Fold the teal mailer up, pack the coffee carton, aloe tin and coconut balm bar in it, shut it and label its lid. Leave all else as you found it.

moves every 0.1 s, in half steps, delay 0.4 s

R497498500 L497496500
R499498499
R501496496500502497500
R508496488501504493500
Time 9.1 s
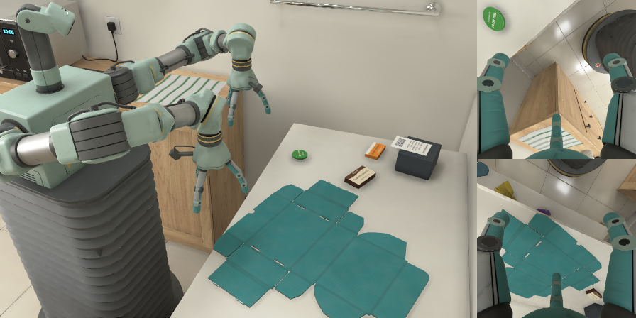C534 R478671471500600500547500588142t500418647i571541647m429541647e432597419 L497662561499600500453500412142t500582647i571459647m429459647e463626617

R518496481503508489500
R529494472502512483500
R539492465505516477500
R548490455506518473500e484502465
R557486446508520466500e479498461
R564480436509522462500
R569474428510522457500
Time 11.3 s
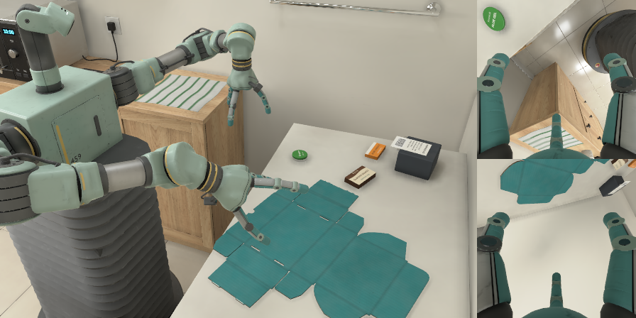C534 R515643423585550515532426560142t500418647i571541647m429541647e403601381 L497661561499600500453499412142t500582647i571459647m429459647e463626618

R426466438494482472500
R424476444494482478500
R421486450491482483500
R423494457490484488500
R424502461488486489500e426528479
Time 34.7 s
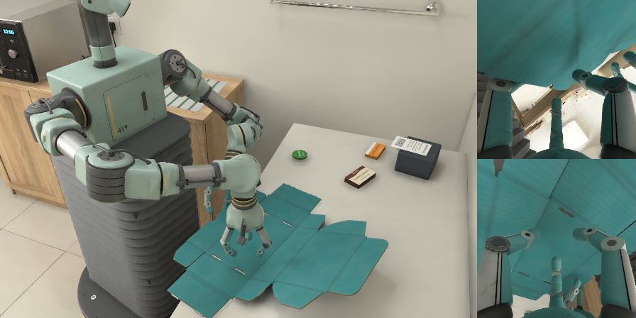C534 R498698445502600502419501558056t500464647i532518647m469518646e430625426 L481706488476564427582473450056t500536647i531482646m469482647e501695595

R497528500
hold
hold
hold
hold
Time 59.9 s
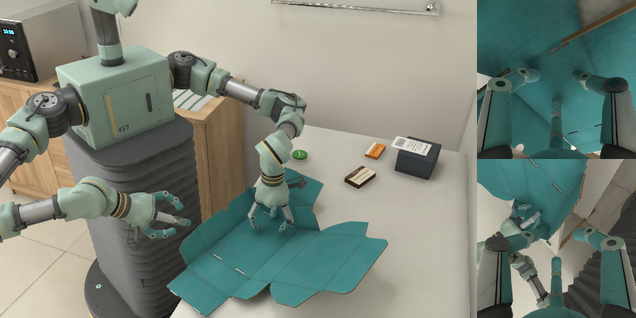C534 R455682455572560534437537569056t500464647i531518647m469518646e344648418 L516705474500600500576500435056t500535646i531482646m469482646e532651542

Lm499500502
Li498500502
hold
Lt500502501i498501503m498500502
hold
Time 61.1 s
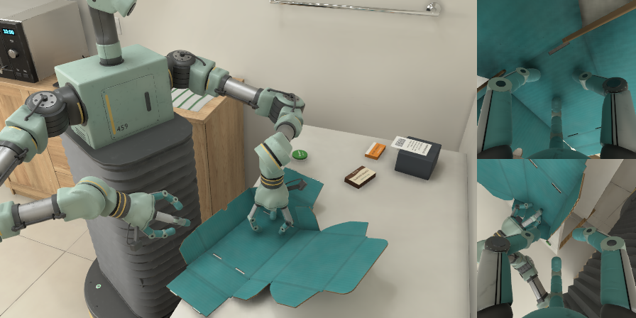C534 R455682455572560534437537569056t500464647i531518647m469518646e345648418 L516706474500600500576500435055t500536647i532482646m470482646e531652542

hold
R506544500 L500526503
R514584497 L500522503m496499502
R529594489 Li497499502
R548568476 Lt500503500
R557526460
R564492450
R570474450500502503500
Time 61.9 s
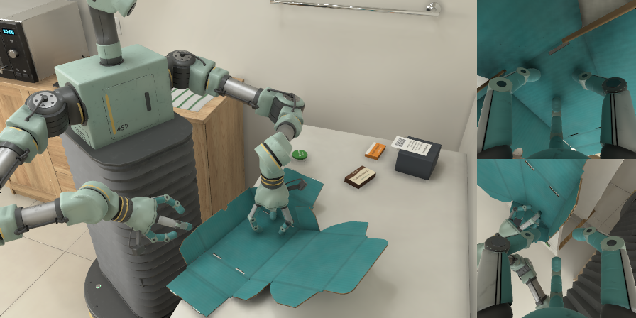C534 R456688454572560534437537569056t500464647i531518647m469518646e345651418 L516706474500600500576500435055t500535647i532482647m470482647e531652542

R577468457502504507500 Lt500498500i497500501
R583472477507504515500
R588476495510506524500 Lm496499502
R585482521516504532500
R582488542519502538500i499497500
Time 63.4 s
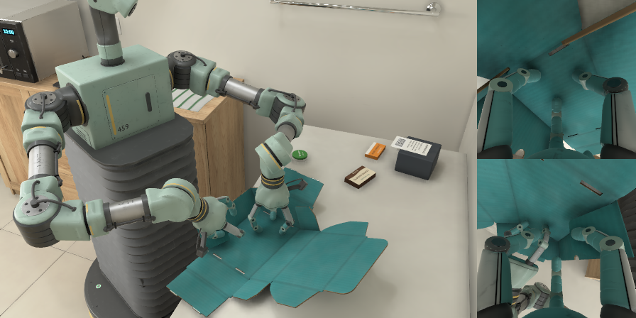C534 R488693460546576546430500571055t500464647i531516647m469518646e393646418 L516706474500600501576501435055t500535646i530482647m468482646e531651542

R487452438491506486500i501503500
R472444434494506483500i501502500
R466442437497508486500i501501500 Lm496499502
R473444436503512489500 Li499500502
R494444422513520498500 Lt500502501m496498503
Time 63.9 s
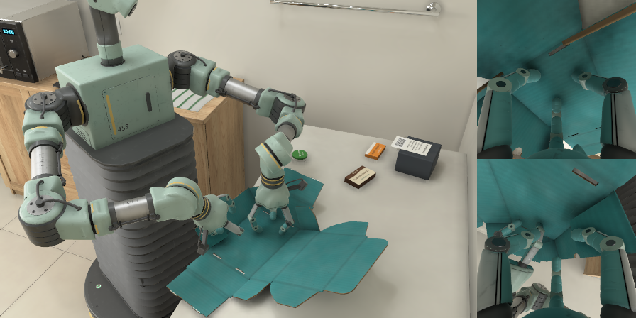C534 R488693461544577547429497570055t500464647i530517646m469518646e394646419 L516706474500600500576500435055t500535646i531482646m468482646e532652542

R513446411523528505500
R520458412527534512500 Lt500502500
R517476425532536516500 Lm496498502
R508490439532536519500
R503500445532534519500 Lt500499500
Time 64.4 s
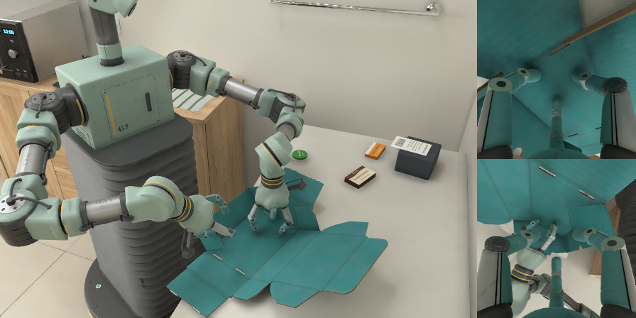C534 R484682448553573543434503575056t500464647i531518646m469518646e383642415 L516706474500600500576500435055t500535647i531482646m469482646e532652542

R500504448532534519500 Lt500499500
R500506448533534520500
R502504449532536522500
R502504449532536522500
R502504449530534520500
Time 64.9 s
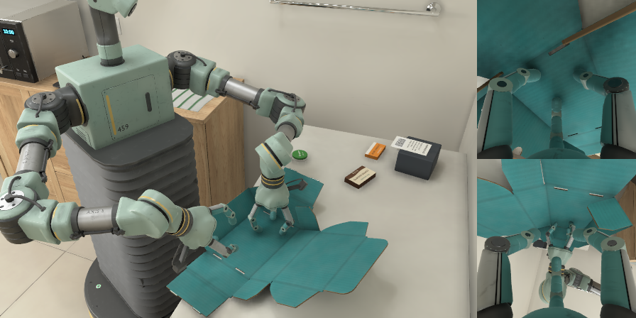C534 R486677433556570545454481587056t500464647i531518646m469518646e384641415 L516706474500600500576501435056t500537647i531482647m469482647e532652542

R500506450530534520500
R502506449530534520500 Lm495498502
R503510450530534520500
R514532450527530518500
R529558453523524514500 Li499500501
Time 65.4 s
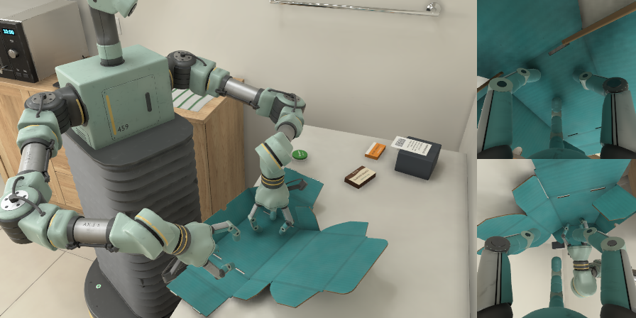C534 R487678422557568546480456588056t500464647i531518646m469518646e386641416 L516706474500600500576501435056t500536647i531482647m469482647e532652542

R539584462516516507500
R545596476510508501500
R541590498505504491500
R537574516504500487500
R535546530504500490500
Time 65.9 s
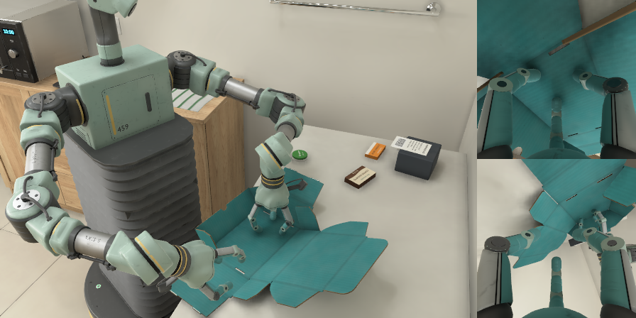C534 R489684411558566548506438578056t500464647i531518646m469518646e396644419 L516706474500600500576501435056t500536647i531482647m469482647e532652542

R533518537504500498500 Lm495497502
R524488542503500506500
R512466548497500509500 Lm495497501
R504448559493502510500
R503442572488502510500 Lm495497501
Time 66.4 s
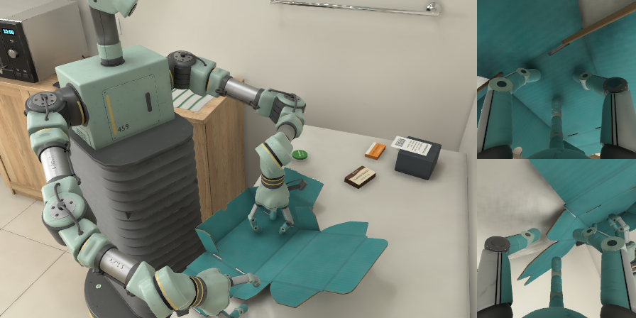C534 R497699411562561549505434575056t500464647i531518646m469518646e404652424 L516706474499600500576501435056t500536647i531482647m469482647e532652542

R512446583488502510500 Li500500501
R525456587488500510500
R540474585492500509500t500502500
R553492578493500507500 Lm495498502
R557512565494500506500
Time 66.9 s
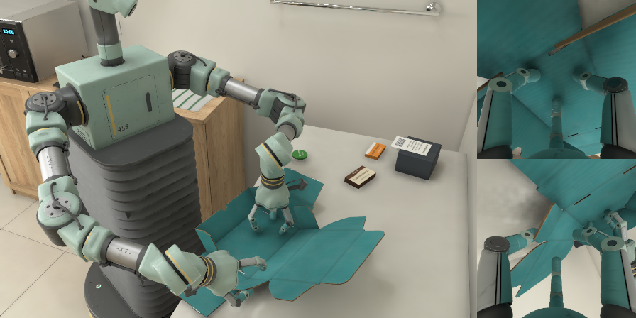C534 R500693421559565548509436576057t500463647i531518646m469518646e401649422 L516706474500600501576500435056t500536647i531482646m469482646e532652542

R555524550494500506500t500503499
R549532533
R540534522
R527526512t500501500
R510512504 Lm495498503
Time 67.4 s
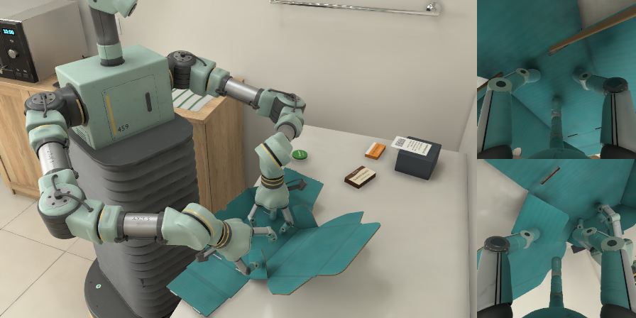C534 R507689437555571543513442580056t500463647i531518646m469518646e405644423 L516706474500600500576500435056t500536647i531482646m469482646e532652542

R484484496t500500501 Li500501501
R457458484497502503500t500499501
R430438469489500506500t500498501
R414432460483498509500
R413444464476488502500
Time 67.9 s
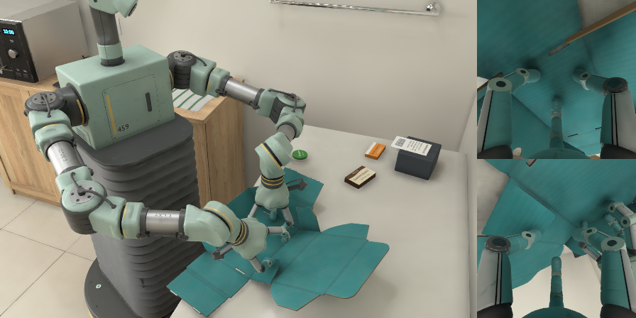C534 R514694441554573542514443581055t500466646i531518646m469518646e413646427 L516706474500600500576500435056t500536647i531482646m469482646e532652542

R417458474473480494500
R426472485473472485500
R433478489473468479500 Li500501502m494498502
R438482493474466478500
R438484493474464478500
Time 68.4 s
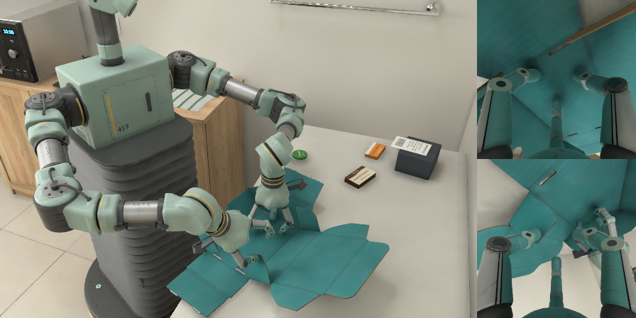C534 R502685435552578536514450586056t500464647i531518646m469518646e402638420 L516706474499600500576500435056t500536647i531482646m469482647e532652542

R439486494474464478500
R439486494474464475500
R439486494474466475500 Li500500501m494497502
R442486494475468477500
R457488495483476483500
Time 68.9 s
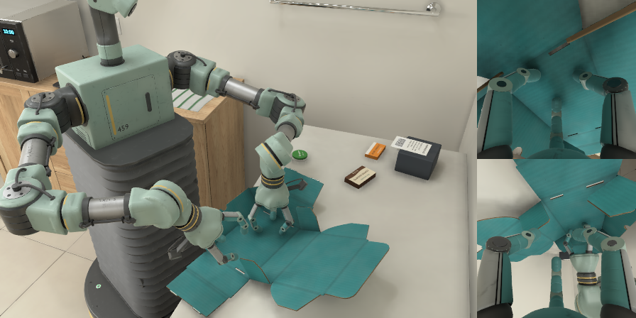C534 R489680433555577533490467594056t500464647i531518646m469518646e386635415 L516706474500600500576501435056t500536647i531482647m469482647e532652542

hold
hold
hold
hold
hold
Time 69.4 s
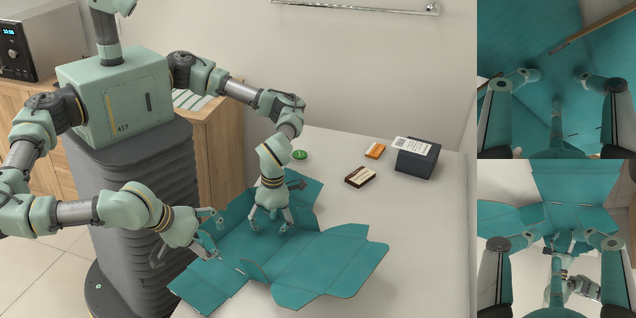C534 R477677431560573533464488593056t500464647i531518646m469518646e371636414 L516706474500600500576500435056t500536647i531482647m469482647e532652542

R490502510490492493500 Lm493497502
R482504519481486485500
R474506525473480479500
R471506528470478477500
R470506529468476475500
R470508529468476475500
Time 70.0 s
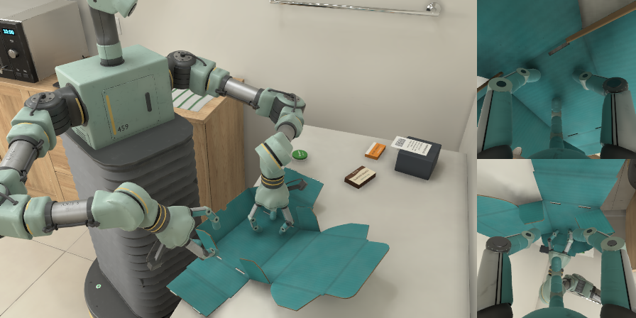C534 R476677431560573533462490592056t500464647i531518646m469518646e370636414 L516706474500600500576500435056t500536647i531482646m469482647e532652542

R470508529468474475500
R470506529468474475500 L499516501
R470506529468474475500 L500486497497500500500
R470506529470476474500 L502456486492500500500
R471506530470476474500 L510442457480500500500m493497502
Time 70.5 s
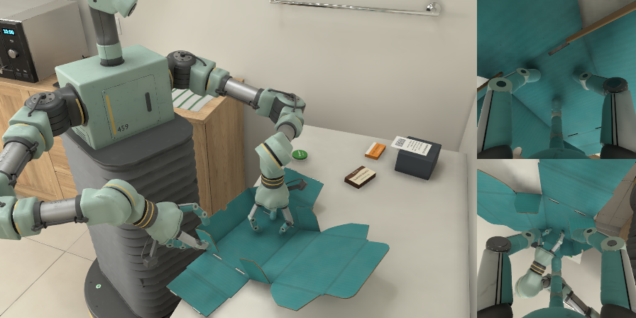C534 R470679436566569528449515585056t500464647i531518646m469518646e361639414 L516706474500600500576500435056t500536647i531482646m469482646e532652542

R468506530470476474500 L517440430468500502500m501500500
R467506532468476475500e461506509 L522454410460500504500i500500499m505502498
R468508530468476475500 L526470400455500504500m506503498
R470508529468476475500 L529478397453500505500
R471510530468476475500 L529484397453500505500
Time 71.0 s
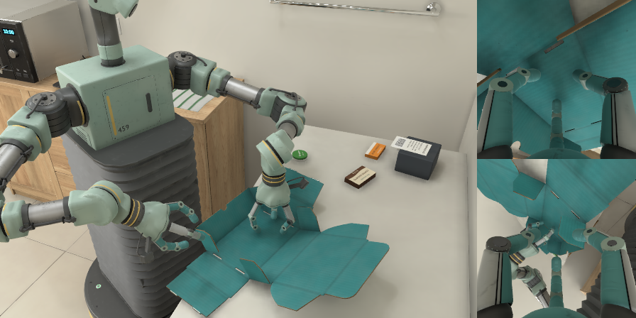C534 R465681441574563526441541569056t500464647i531518646m469518646e352642415 L517702471499600497576499435060t500536647i531482648m463479648e532650542

R472518532468476475500 L527490402456500505500
R478530532468476475500 L528502413460498504500
R492560531475480479500 L527524431473498502500
R508582527483486486500 L526544456483498500500
R512572520 L519540474492500500500
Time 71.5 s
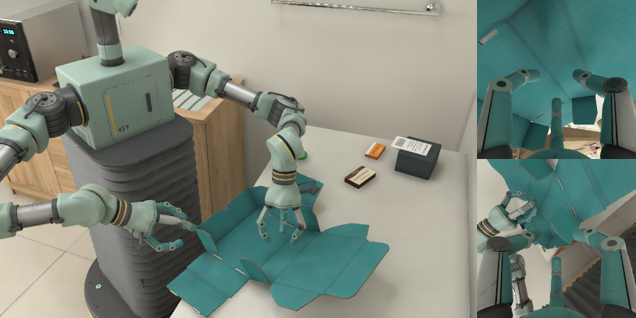C534 R459682446580555525440564548056t500464647i531518646m469518646e343644418 L522695451496595469576483438056t500536647i531482647m468482647e529653538

R513544510
R522516491 L503508497
R538504475 L497494506
R551498463e553484482 L485464522504500498500e507488504
R554498460e556480482 L476438543510500498500
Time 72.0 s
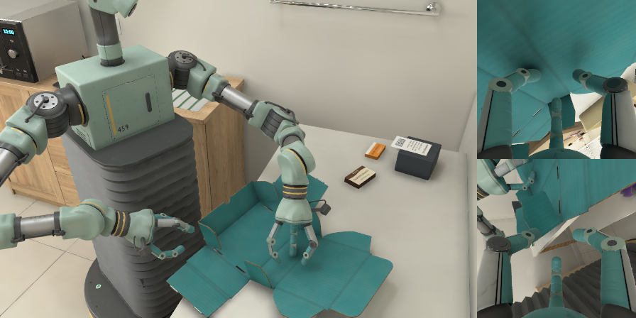C534 R458694452583549528445578529056t500464647i531518646m469518646e342653420 L527701437494588453577474442056t500536647i531482646m469482647e525661534

R542496471e544484486 L471438569523500497500
R522496485499500499500e527490492 L471460591535500495500
R507496496 L476484604545500496500
L479498609549500495500
L479504609551500496500
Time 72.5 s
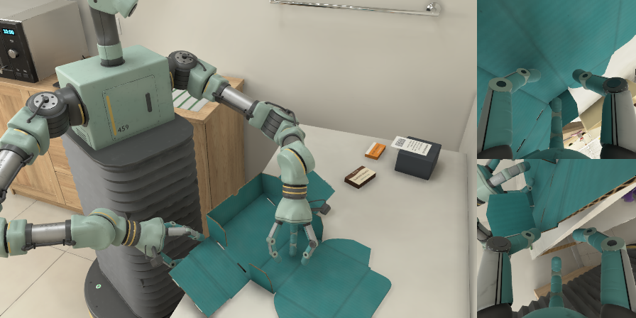C534 R465696447583549528445578529056t500464647i531518646m469518646e348652418 L526697439495589454577474442056t500536647i531482646m469482647e526660535

L479508607549496495500
L474516591541486498500
L469526573532476498500
L466536550521464501500
L464544532510458501500
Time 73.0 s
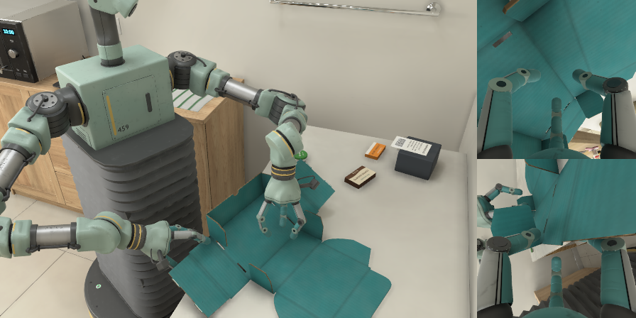C534 R468695444583548527445578529056t500464647i531518646m469518646e351650417 L521694458498598479576488437056t500536647i531482646m469482647e531649540

L468546519504460501500e491534497
L472546512501468501500e493532502
Ri500499500 L480548509500480500500
R500496506503500500500 L487548507
R505488513511496497500i499497500 L493540507m498497501
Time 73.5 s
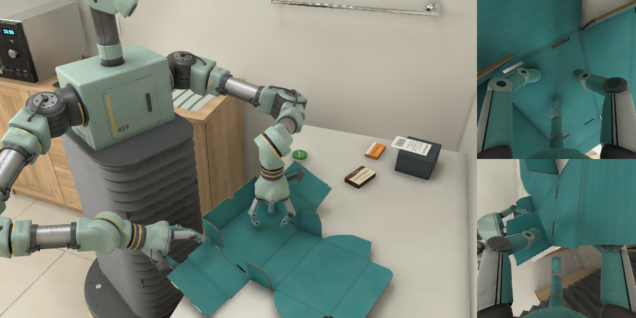C534 R468695444583548527445579529056t500464647i531518646m469518646e351650417 L515699472500600499586499449056t500536647i531482646m469482647e532649541

R509476520520492494500i497495499 Lm498496502
R516468524524490490500i496494499
R522466529525492485500i495494499 Li500499502m497496502
R525468532522492482500i494495499 Lt500499500i500498502m497495502
R525472532519494483500i493495499m497500501
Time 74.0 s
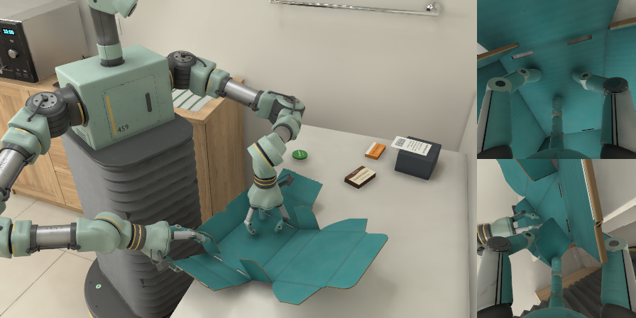C534 R468695445583548529445578530058t500464647i534522647m469518646e351650417 L511706473500600499592499462055t500536647i531483645m470484646e531653541

R519480524512496487500 L499528507501500501500m496495502
R510490512t500500499i491495498 Li499498503m496494503
R493508493507498498500i490493498m500501500
R475524474509496503500i488492497 Lm495494503
R465534467509496505500i488492497 L497528506
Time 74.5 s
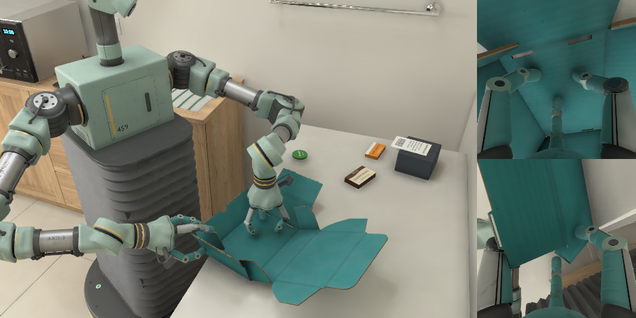C534 R471690450585535540450577539058t500464647i535519647m469518646e352656418 L511706473501600499593499462055t500536646i532483645m470484646e531653541

R462536470i490495498 Li500497503m495493502
R463530487503500508500i495498499
R458518504502504513500i503503501 Lm494492502
R443498523499508518500i506505502 Li500496503
R430482530496510524500i507505502 Lt500499501m494492503
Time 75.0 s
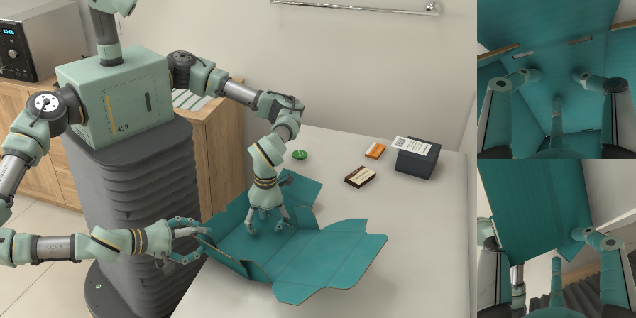C534 R468691446585532542450576542053t500463646i527514645m469518647e348662421 L511706474500600500593500463054t500536646i531483646m470484646e531653541

R441482527498508520500i504503501 Lm494492503
R464486518 Lt500500501m494491503
Li501496503m493491502
hold
hold
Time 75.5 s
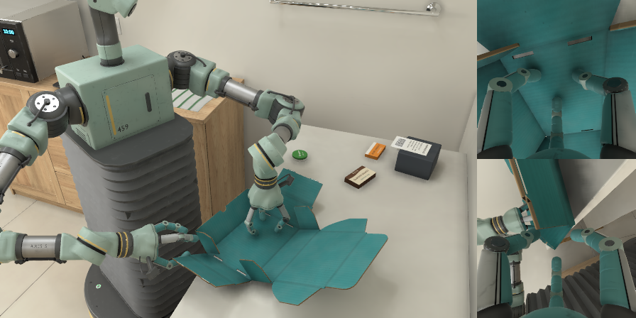C534 R459694447583539540445572543055t500464646i529517647m469518647e341656421 L511706474500600500593500463054t500535646i531483646m470483646e531653541

Lt500501500i502496503m493491502
R503494500500502503500
R511478497505508513500e519462485
R520456494509514525500e536434476 Lt500501499m493492502
R528440491512520536500e549418472 Li502495502
R531432488515524542500e555420475 Li502495503
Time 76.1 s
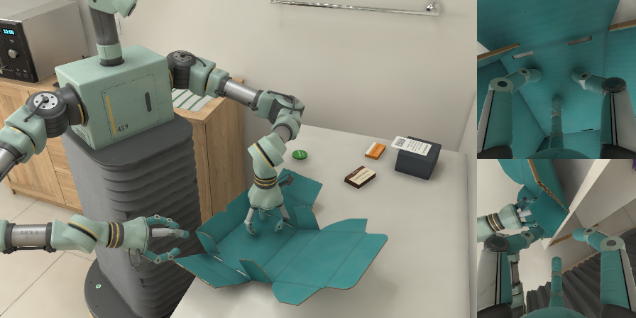C534 R454692449581544538442569544056t500464646i531518647m469518647e338651420 L511706473500600500593500463055t500535647i531483647m469482647e531653541

R532430486514526544500 Li503494503
R532430484515528545500
R534434485514528544500
R536438485515528542500
R539448485515530539500
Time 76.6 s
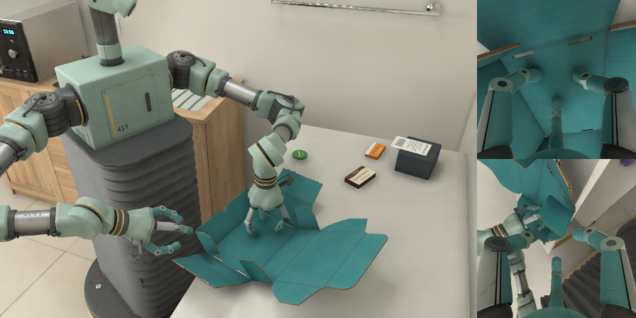C534 R457685448577554534437556553056t500464646i531518647m469518647e344640417 L511706474500600500593500463056t500536646i531483646m469482646e531653541

R541460483516532538500 Lm493493502
R543472483515534536500
R546484480515536534500 Li504493502
R548494479514538532500
R550500479515540531500
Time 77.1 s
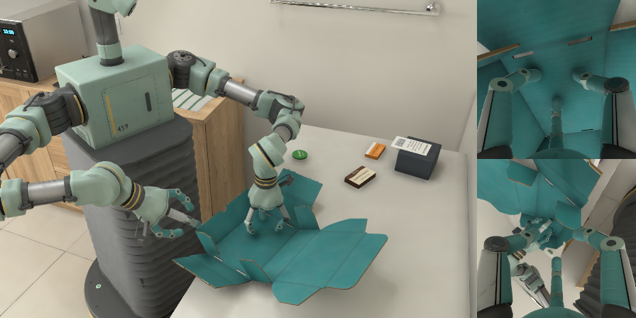C534 R464673444564572527436531570056t500464646i531518647m469518647e358626414 L511706474500600500593500463056t500536646i531483646m469481646e531653541

R552504478513540529500 Li504493503
R552506478513542529500
R552508478513542529500 Lm492494503
R552508478513542529500
R552508478513540529500
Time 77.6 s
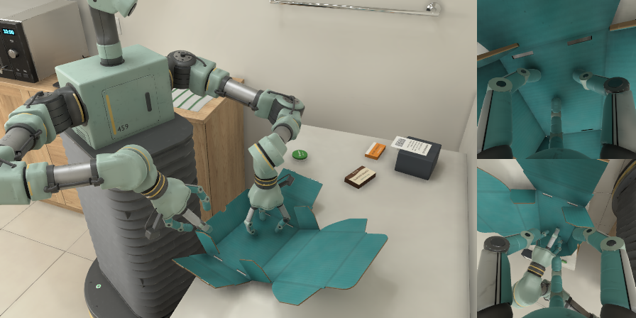C534 R472671440551583521450509586056t500464646i531518647m469518647e373618414 L511706473499600500593500462056t500536646i531482646m469481646e531653541

R550508476513540529500
R550508476513540529500 Li504492504
R550508476512542528500
R552508478512542528500 Li505492504m492495503
R553508476512540528500
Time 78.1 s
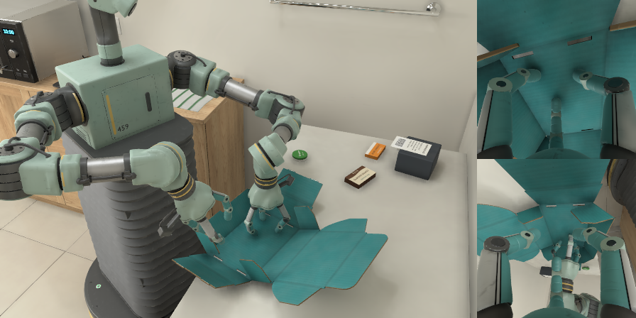C534 R482673436539591517477492597056t500464646i531518647m469518647e390614418 L511706473499600500593500462056t500536646i531482646m469481646e531653541

R552510475513540529500
R548510476513538527500 Li506492503
R535506484509528520500 Lm492495502
hold
hold
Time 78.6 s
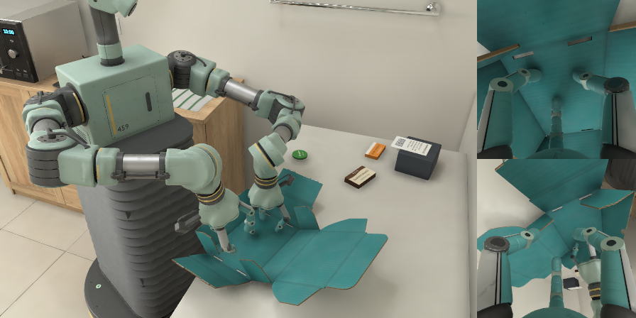C534 R492674431525596516507481598056t500464646i531518647m469518647e407613424 L512706474499600500593500462056t500536646i530482647m469481647e531653541

Li507492503m492496502
hold
Li507491503
hold
Li508491503
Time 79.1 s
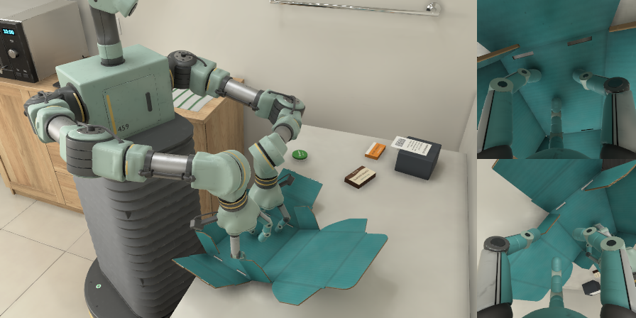C534 R498676428515597519527478594056t500464646i531518647m469518647e421614432 L512706474499600500593501462056t500536646i530482647m469481647e531653541

hold
R496500502 Lm492496502
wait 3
Li509490503m492497502
R500498500
hold
Rt500504500i514508501m504498500
